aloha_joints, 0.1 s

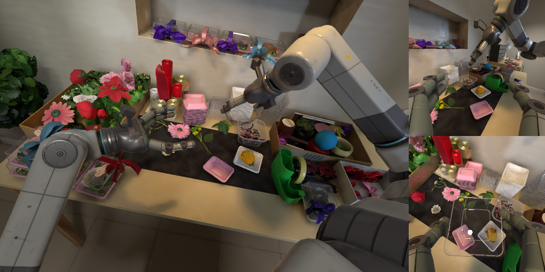R joints -27 70 66 129 -109 91 -61, 467 -471 250, 52 -17 -83, -22 -97 6, 91, tips 0 -58 146, 12 47 147, -12 53 147. L joints 44 -3 -42 104 82 -59 48, 488 -261 241, -18 -98 -4, -98 18 1, 113, tips 0 66 146, 12 -64 147, -12 -64 147. Torso joints 167. Camera 190 -57 582, 50 -50 -71, -60 -79 14
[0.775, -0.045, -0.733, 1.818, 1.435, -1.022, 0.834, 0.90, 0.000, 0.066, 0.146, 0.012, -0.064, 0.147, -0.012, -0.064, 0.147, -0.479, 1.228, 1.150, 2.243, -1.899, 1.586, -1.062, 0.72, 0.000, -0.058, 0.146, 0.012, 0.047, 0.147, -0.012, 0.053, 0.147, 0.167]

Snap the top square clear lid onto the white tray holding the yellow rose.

[0.757, -0.109, -0.776, 1.750, 1.415, -0.968, 0.799, 0.90, 0.000, 0.065, 0.146, 0.012, -0.065, 0.147, -0.012, -0.065, 0.147, -0.455, 1.291, 1.118, 2.301, -1.842, 1.578, -1.014, 0.60, 0.000, -0.055, 0.146, 0.012, 0.047, 0.147, -0.012, 0.048, 0.147, 0.167]
